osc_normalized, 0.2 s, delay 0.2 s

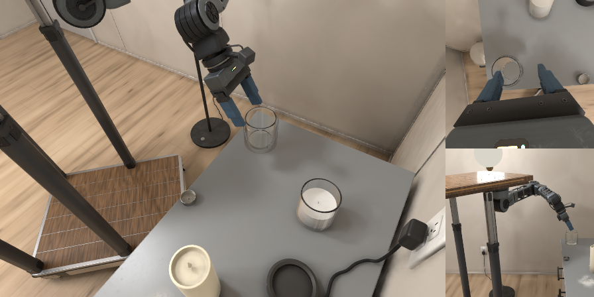R 672 -320 149, 36 -31 -88, -66 -75 0, 73. Camera 579 -797 597, 3 64 -77, 98 -16 -9

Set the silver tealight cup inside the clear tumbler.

[-0.247, -0.117, -0.019, 0.000, -0.002, -0.106, 0.62]
